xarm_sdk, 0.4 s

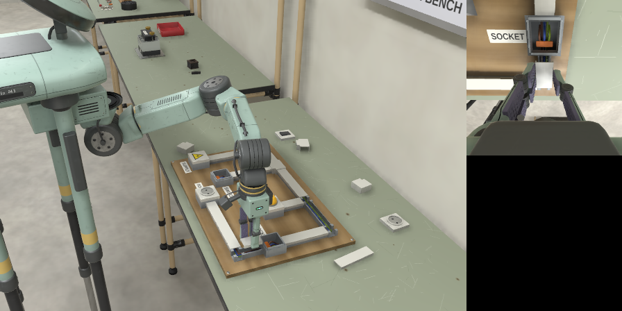R 434 -504 70, 0 0 -100, -17 -99 0, 29. Base. Camera -81 -1289 876, 43 74 -52, 86 -50 0
arm.set_servo_cartesian([433.8, -503.6, 69.6, 179.9, -0.1, -9.8])
arm.set_gripper_position(203)
base.move(0.0, 0.0, 0.0)

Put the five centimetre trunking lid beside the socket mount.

arm.set_servo_cartesian([434.9, -503.5, 64.8, 179.7, 0.0, -9.8])
arm.set_gripper_position(132)
base.move(0.2, 0.1, 0.0)
